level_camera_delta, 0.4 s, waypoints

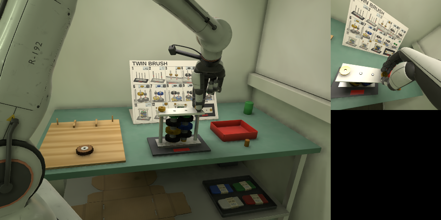R 134 292 830, -1 100 1, 19 0 98, 16, tips 18 49 175, 34 84 177, 9 87 177, -14 58 82, -31 58 74. Base. Camera 459, 2 36 93, 100 -5 0

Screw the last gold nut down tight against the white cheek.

R499499501499542498485t508527491i497489496m499487495r500502498l500500499 B500500500
